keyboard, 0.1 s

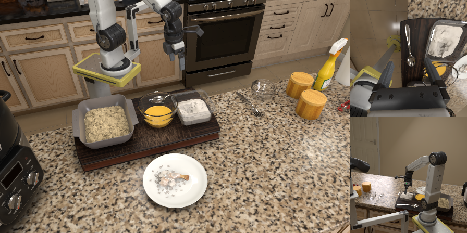R 7 494 865, 10 99 5, 47 0 -88, 67. Camera 695, 0 66 75, 100 0 0

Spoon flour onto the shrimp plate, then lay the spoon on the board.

esc
